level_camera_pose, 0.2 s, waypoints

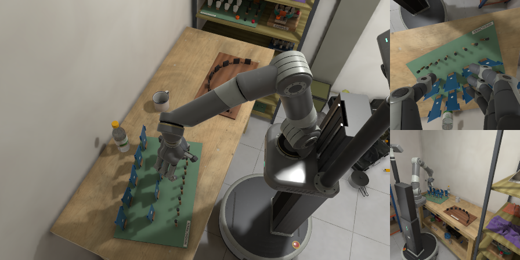R -83 1090 552, -2 100 -3, -59 -4 -81, 71, tips 0 -55 176, 30 39 178, 0 39 178, -30 39 178. Base. Camera 1338, 0 83 55, 100 0 0
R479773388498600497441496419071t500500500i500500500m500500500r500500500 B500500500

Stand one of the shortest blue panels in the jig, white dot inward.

R477773388497600496435495425051t500512500i500488500m500488500r500488500
